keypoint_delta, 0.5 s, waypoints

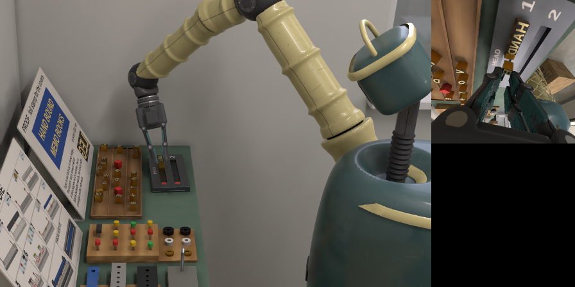R -107 928 1820, 26 86 -43, 97 -21 15, 16. Base. Camera 997, 2 43 90, 100 -5 0

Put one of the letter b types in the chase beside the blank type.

R500511500516497503485503498 B500500500
